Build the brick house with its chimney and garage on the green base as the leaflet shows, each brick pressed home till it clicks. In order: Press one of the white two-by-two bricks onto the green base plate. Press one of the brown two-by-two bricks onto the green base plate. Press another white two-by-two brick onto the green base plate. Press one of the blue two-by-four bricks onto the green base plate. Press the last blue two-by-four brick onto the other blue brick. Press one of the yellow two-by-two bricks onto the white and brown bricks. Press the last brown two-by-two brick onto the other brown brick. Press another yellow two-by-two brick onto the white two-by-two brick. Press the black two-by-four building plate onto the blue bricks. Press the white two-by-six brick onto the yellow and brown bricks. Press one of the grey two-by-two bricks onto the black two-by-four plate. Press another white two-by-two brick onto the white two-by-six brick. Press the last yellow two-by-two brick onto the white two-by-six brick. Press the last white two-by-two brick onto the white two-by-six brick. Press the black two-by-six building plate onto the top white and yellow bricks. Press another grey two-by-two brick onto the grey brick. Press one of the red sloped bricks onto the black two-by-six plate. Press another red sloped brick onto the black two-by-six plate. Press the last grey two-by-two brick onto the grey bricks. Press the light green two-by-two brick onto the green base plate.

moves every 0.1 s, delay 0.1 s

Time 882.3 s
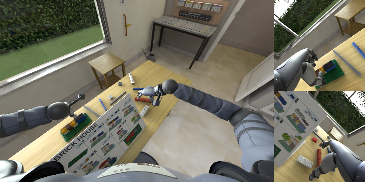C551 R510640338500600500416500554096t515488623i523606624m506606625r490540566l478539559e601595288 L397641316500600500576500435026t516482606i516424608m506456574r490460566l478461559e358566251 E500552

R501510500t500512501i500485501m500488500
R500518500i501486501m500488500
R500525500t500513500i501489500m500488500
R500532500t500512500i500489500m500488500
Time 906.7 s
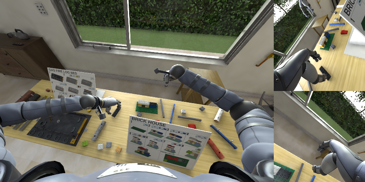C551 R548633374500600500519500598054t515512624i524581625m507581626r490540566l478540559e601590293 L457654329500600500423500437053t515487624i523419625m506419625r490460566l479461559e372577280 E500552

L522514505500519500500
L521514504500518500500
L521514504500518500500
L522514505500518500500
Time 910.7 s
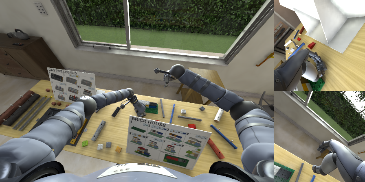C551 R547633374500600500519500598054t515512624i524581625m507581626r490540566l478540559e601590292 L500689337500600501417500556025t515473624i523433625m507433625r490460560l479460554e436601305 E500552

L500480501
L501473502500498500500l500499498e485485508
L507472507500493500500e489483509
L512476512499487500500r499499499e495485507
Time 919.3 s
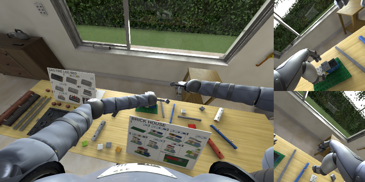C551 R572648359500600500519500598054t515512624i524581625m507581626r490540566l478540559e618565284 L522669356499600503484503401052t515486624i523420625m507420625r490458559l478459553e444603304 E500552

R530541481 L464480479499508500500l501502503e451491503
R527543483 L461481477499509500500r500500502l501501503e449488501
R526542484 L460482476499509501500r500500502e448487497
R524539486 L461482476499509501500r500500502e450487493
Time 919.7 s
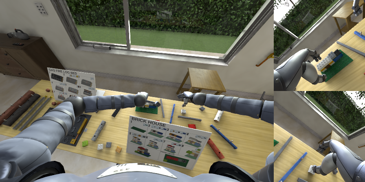C551 R587668350500600500519500598054t515512624i524581625m507581626r490540566l478540559e622572275 L504659345500600503470503405055t515488624i523419625m507418625r490459563l479461558e418598304 E500552

R520534488 L461481476498509500500r500500502l500500501e451484490
R515529490 L460482475498510500500e451482487
R510522494 L459485475499509500500e453482483
R506516496 L459489474499508500500r500501501
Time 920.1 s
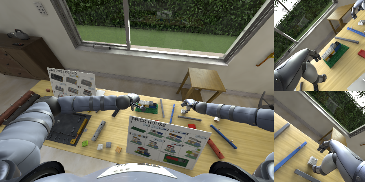C551 R594681346500600500519500598054t515512624i524581625m507581626r490540566l478540559e622576273 L489652336500600502459502409055t515488624i523419625m507418625r490459565l479461559e402593300 E500552

R503510498 L460500474499505500500
R501507499 L463512473
R500504500 L469523476499498501500
L476530480499496501500
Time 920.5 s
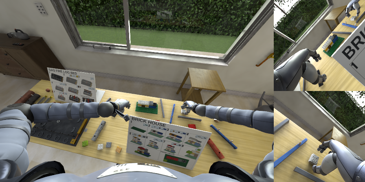C551 R595685345500600500519500598054t515512624i524581625m507581626r490540566l478540559e621579273 L472654324500600502454502411055t515488624i523419625m507418625r490460566l479461559e384589289 E500552

L482530484499495500500e491508483
L487526488499496500500
L493520493
R500500500 L497514497500499500500
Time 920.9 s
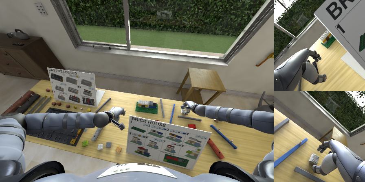C551 R595685345500600500519500598054t515512624i524581625m507581626r490540566l478540559e621580273 L465666318500600500459500409055t515488624i523419625m507418625r490460566l479461559e379592280 E500552

L499507499
hold
L500500500
hold
R500501500t500505500i500496500m500495499
R499505499t500513500i500488500m500487499
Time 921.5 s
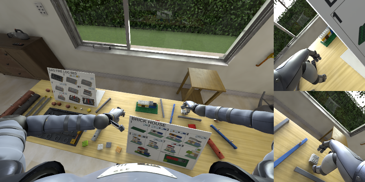C551 R595685345500600500519500598054t515512624i524581625m507581626r490540566l478540559e621580273 L465668317500600500460500409055t515488624i523419625m507418625r490460566l479461559e379594279 E500552

R498510498i500488500m500488500
R498511498t500511500i500488500m500488500
R500509498t500509500m500495500
R500504499t500498500i500501500m500499500
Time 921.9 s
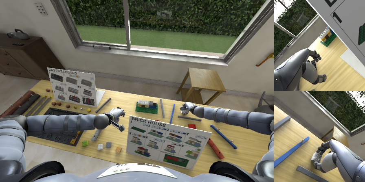C551 R594689345500600500519500598029t515524624i524568625m507568626r490540566l478540559e620582274 L465668317500600500460500409055t515488624i523419625m507418625r490460566l479461559e379594279 E500552

Rt502515496i499493498m499493497r500500499l501500499
R500502499t504532488i498484495m499484493r500500497l501500497
Rt505544479i497478492m499478490
Rt505542480r500500497
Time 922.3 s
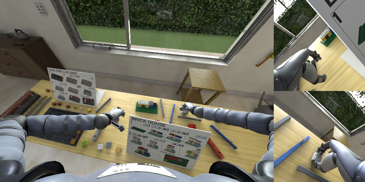C551 R594690344500600500519500598026t515526624i524567625m507567625r490540564l479540557e619583274 L465668317500600500460500409055t515488624i523419625m507418625r490460566l479461559e379594279 E500552

Rt505543479i497477492m498477490r500500497l500500498
Rl500500498
Rr500500497l500501498
hold
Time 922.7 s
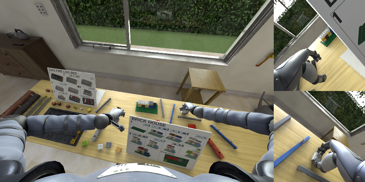C551 R594690344500600500519500598025t515527624i523567625m504566625r490540561l479540555e619583274 L465668317500600500460500409055t515488624i523419625m507418625r490460566l479461559e379594279 E500552

R501496500r500501497l500501498
R501491500
R499482500t505542480m501478490l500501498
R496475501t504541480m501479490r499501498l500501498e507483498
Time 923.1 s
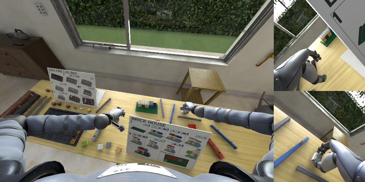C551 R594687344500600500519500598025t515526624i523567625m504566625r490541558l478541553e620582273 L465668317500600500460500409055t515488624i523419625m507418625r490460566l479461559e379594279 E500552

R486473503e504484503
R474474505t504540481i498478492r500501499
R463479507t504539482i498479492m500480491r500502499
R456484510499499500500
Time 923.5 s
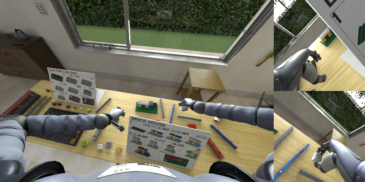C551 R584674346500600500519500598025t515526624i524567625m505566625r490542556l478542551e621575275 L465668317500600500460500409055t515488624i523419625m507418625r490460566l479461559e379594279 E500552

R453488510
R452490509500499500500t504539483i497480493e483505524
R452491509e480505526
R452493509500499500500e477507526
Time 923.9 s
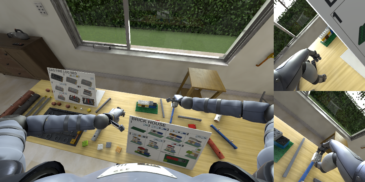C551 R566670350500600500518500598025t515526624i524566625m506566625r490543556l478542551e616577282 L465668317500600500460500409055t515488624i523419625m507418625r490460566l479461559e379594279 E500552

R452494510e475508525
R452495510e472509525
R452497509500499500500e470510524
R452498509e467510523
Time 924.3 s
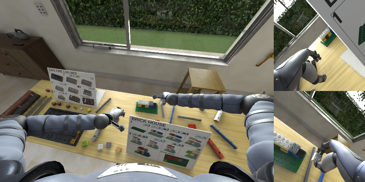C551 R545668354500600500517500599025t515526624i523566625m506566625r490543556l478542551e605581294 L465668317500600500460500409055t515488624i523419625m507418625r490460566l479461559e379594279 E500552

R454498509500499500500e467510520
R457499508e468508518
R464500506e471506515
R470500506
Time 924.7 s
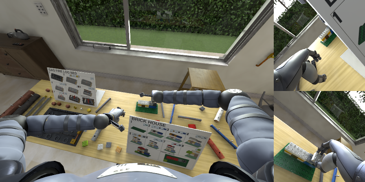C551 R525667358500600499516501599025t515526624i523566625m506566625r490543556l478542551e591585303 L465668317500600500460500409055t515488624i523419625m507418625r490460566l479461559e379594279 E500552

R478502505
R485503503500499500500
R493504501
R498504500
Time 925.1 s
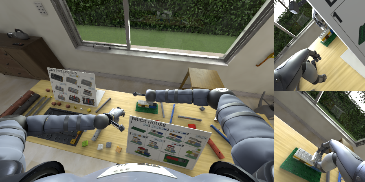C551 R516669360500600499515501599025t515526624i523566625m506566625r490543556l478542551e581587307 L465668317500600500460500409055t515488624i523419625m507418625r490460566l479461559e379594279 E500552

R500503499
R500502500
hold
R500501500
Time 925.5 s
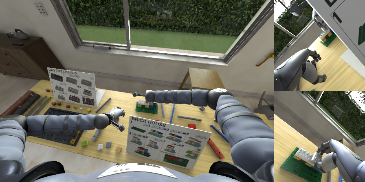C551 R516670360500600499515501599025t515526624i523566625m506566625r490543556l478542551e581588306 L465668317500600500460500409055t515488624i523419625m507418625r490460566l479461559e379594279 E500552

hold
hold
hold
R500499497502499500500
R500499495504497500500
